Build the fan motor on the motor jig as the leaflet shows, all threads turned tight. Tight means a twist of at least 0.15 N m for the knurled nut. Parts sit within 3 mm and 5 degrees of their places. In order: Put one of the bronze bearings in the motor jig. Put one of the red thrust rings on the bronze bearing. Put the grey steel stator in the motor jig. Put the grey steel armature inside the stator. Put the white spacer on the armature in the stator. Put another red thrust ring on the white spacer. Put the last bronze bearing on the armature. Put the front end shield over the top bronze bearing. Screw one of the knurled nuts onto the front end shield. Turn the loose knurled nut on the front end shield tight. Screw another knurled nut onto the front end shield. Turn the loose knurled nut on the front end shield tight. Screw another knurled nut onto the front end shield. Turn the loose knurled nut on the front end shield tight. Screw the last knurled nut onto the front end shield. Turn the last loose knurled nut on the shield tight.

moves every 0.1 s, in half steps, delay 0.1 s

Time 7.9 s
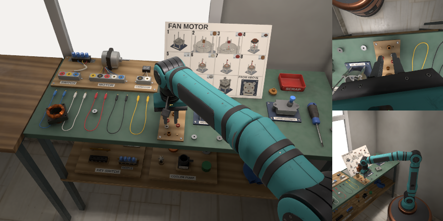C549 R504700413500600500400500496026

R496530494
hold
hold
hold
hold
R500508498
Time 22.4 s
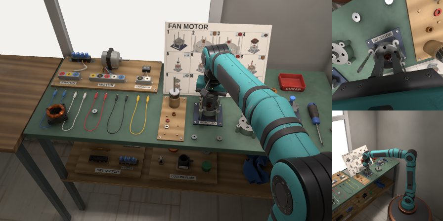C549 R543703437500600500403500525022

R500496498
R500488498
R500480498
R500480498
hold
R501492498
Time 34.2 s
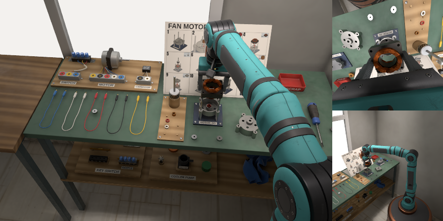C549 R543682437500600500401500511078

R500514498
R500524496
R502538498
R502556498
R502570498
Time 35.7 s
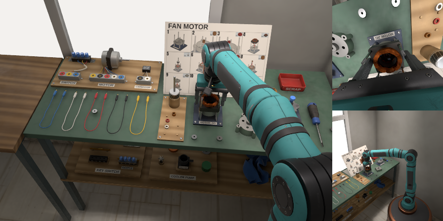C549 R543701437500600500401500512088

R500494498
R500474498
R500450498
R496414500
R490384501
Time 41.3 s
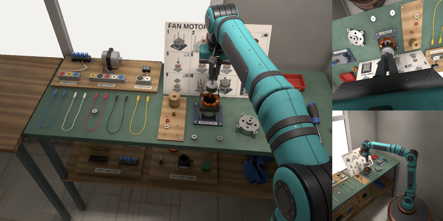C549 R543671438500600500401500510008

R500528496
hold
hold
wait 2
R502502498
R502508500
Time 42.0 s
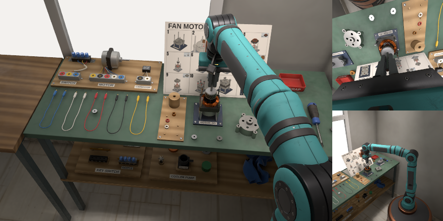C549 R543677437500600500401500510008

R502514500
R500518500
R500530498
R500542496
R502552496
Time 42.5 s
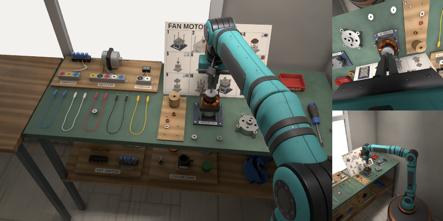C549 R543680438500600500401500510008

R502556498
R502540498
R500522498
hold
hold
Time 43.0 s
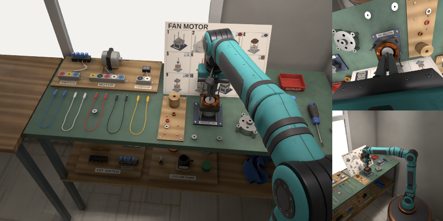C549 R543690438500600500401500510008

hold
hold
R502498498500500500512
hold
hold
hold
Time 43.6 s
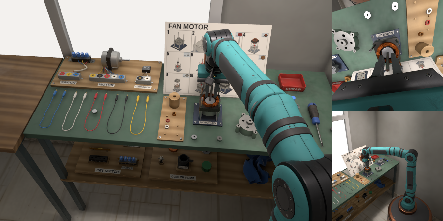C549 R543690438500600500401500510020

R500494496
R500476496
R500450496
R500416498
R498390496
R487388491
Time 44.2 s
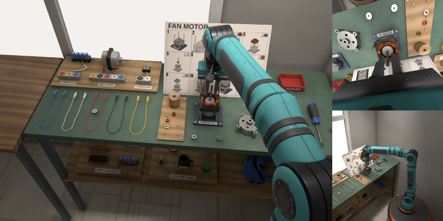C549 R543684438500600500401500510020

R472402485
R445444473
R422486466500500500506
R405530457
R397560454
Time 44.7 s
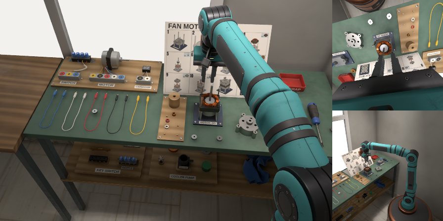C549 R536669435500600500401500510025

R397582454
R399596456
R403604457
R409610457
R416612460
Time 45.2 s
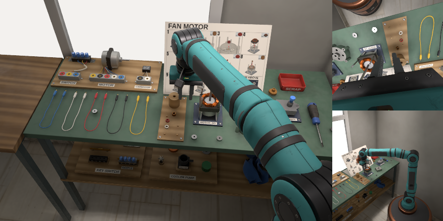C549 R516684427501600500401501510026

R424612463
R441600472
R458582478
R477554486
hold
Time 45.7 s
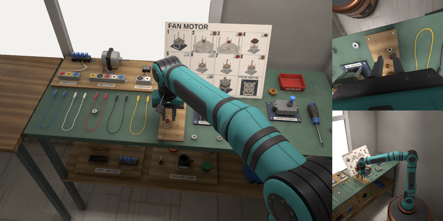C549 R502705421501600500400501510026

hold
hold
hold
hold
R502508498
R502518498
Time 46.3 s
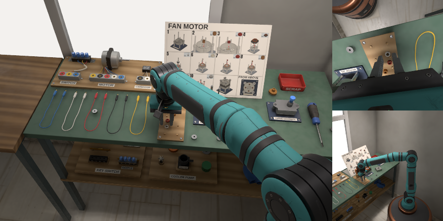C549 R501709420500600500400500510026

R500528498
R500528498
R500520498
R502512498
R502504498
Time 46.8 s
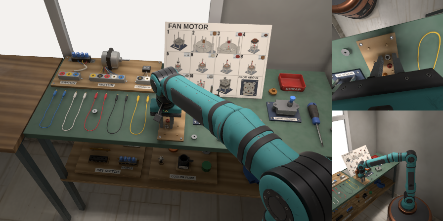C549 R501714420500600500400500510026

hold
hold
R500498498500500500474
hold
hold
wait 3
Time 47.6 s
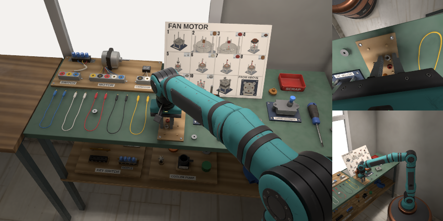C549 R501715420500600500400500510026

hold
hold
R502484498
R504464498
R514436503
R533408511
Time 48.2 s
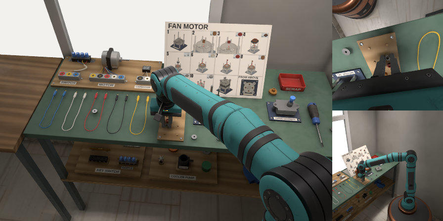C549 R501712420500600500400500510014

R552392521
R573384527
R586386534
R598390536
R604398540
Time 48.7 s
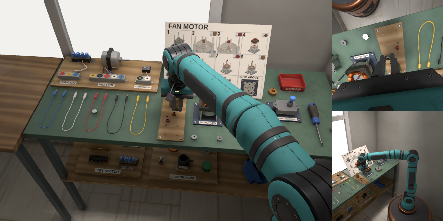C549 R513692425500600500401500510014

R611404541
R613414543
R615426543
R602448538
R584476532
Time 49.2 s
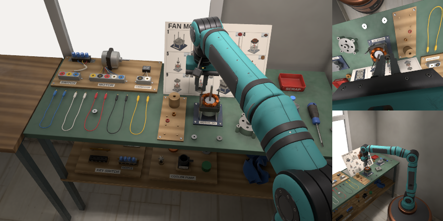C549 R534675434500600500401500510014

R556496520
hold
R514502503
hold
hold
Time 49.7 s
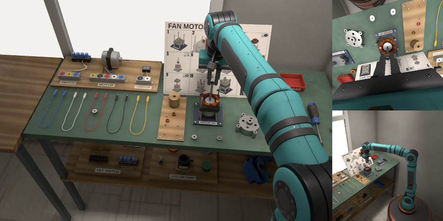C549 R543674437500600500401500510014

hold
R500504498
R500510500
R500514500
R500518498
R502530498
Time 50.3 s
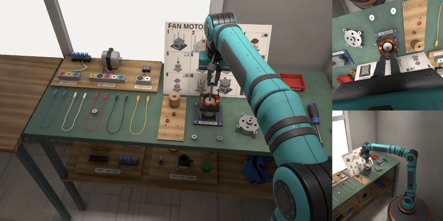C549 R543676438500600500400500510014

R502546496
R502570498
R500586498
R500584498
R500572498
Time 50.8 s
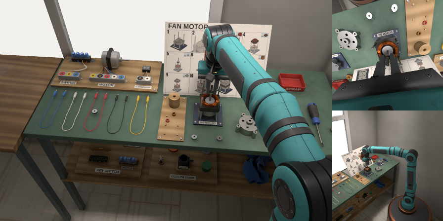C549 R543688438500600499400500510014

R502546496
hold
hold
hold
hold
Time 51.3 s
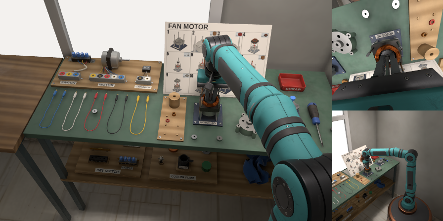C549 R543695438500600500400500510014

R500500498500500500510
R500500498502500500507
R500498498
hold
hold
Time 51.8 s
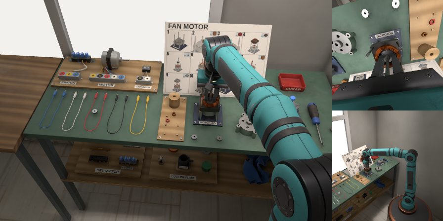C549 R543696438500600500400500510021

hold
R502484498
R502462498
R500428498
R498394496
R491370495
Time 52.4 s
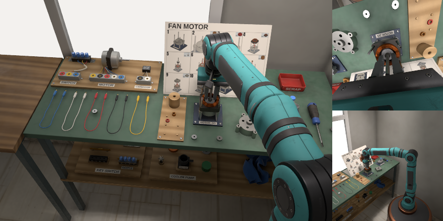C549 R543691438500600500400500510021

R487356493
R479352492
R469352491
R454358486498500500505
R436368482
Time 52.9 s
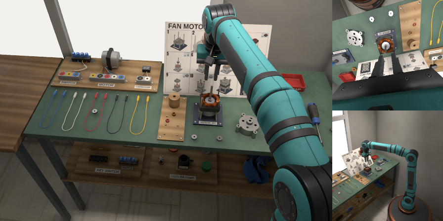C549 R540665437500600501400500510021

R417396478
R399438474
R391490473
R393542471
R403582473
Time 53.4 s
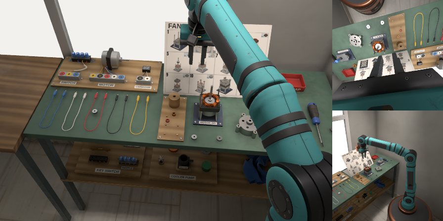C549 R524648434501600500401501510026

R417610476
R432624481
R444634483
R456640486
R465644489
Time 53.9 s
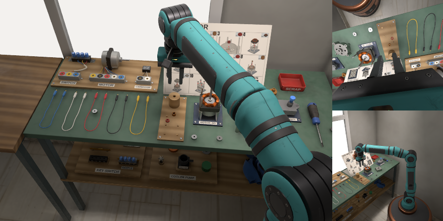C549 R508668430501600500400501510026

R473644491
R479646492
R487638493
R493628495
R498598496
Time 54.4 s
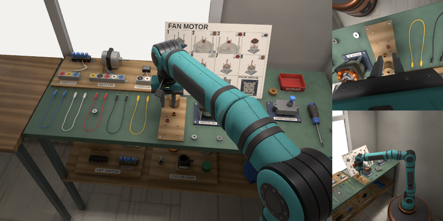C549 R502696428501600499400501510026

R498560496
hold
hold
hold
hold
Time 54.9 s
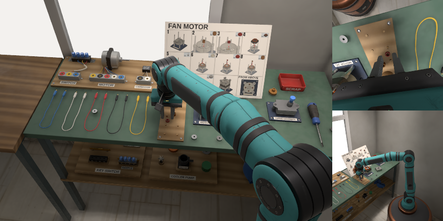C549 R502709428500600500400500510026

R502506500
R502516500
R502526500
R502528498
R500522496
hold
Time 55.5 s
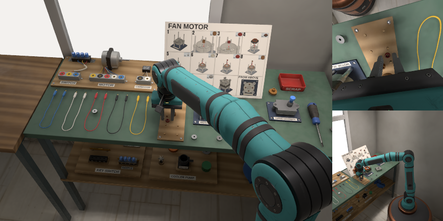C549 R502713428500600500400500510026

R500504498
hold
R502498498502500500474
hold
hold
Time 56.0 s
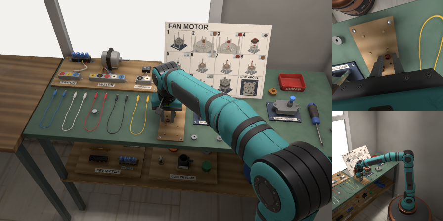C549 R502715428500600500400500510021

hold
R500494498
R504476500
R512454501
R531422505
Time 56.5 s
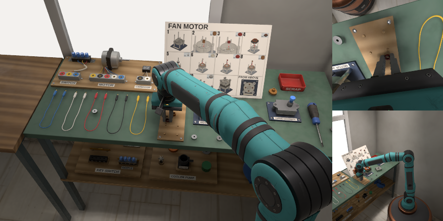C549 R502713428500600500400500510014

R551400509
R572384513
R584378516
R594380519
R600382520
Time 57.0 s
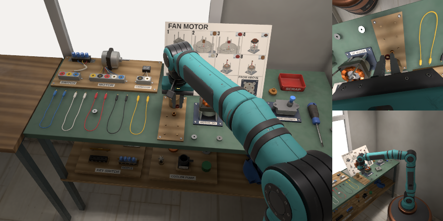C549 R513694431500600500400500510014

R604388520
R609394521
R609412521
R604434520
R582472516
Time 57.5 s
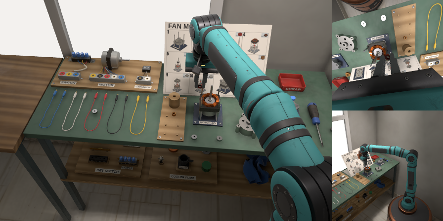C549 R533674436500600500400500510014

R557504510
R533518505500500500500
R516514500
hold
hold
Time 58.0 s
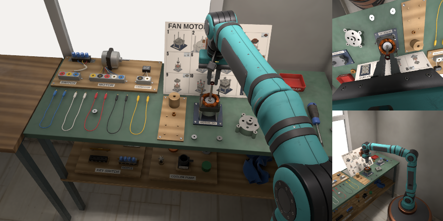C549 R543674438500600500401500510014

hold
R500502498
R500508498
R500514498
R502518498
R502528498
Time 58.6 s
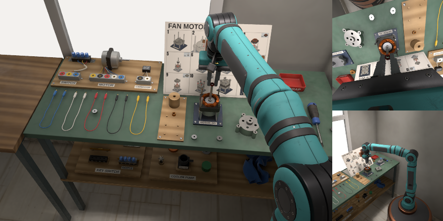C549 R543676438500600500401500510014

R502540498
R500562498
R500576498
R500576498
R502566496
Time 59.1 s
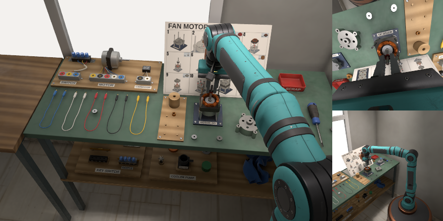C549 R543686438500600500401500510014

R502542496
hold
hold
hold
R500500498500500500510
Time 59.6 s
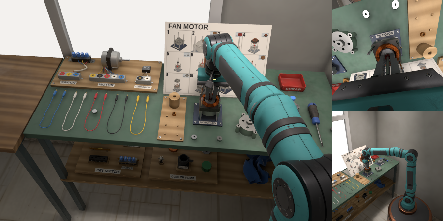C549 R543693438500600500401500510014

R500500498500500500508
hold
hold
R500494498
R500476498
R500450498
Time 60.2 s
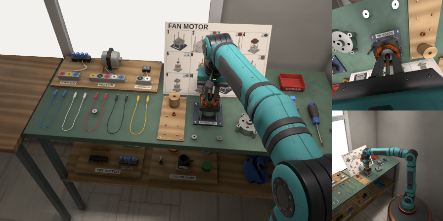C549 R543693438500600500401500510022

R500412496
R498384496
R492364497
R486356497
R478354496
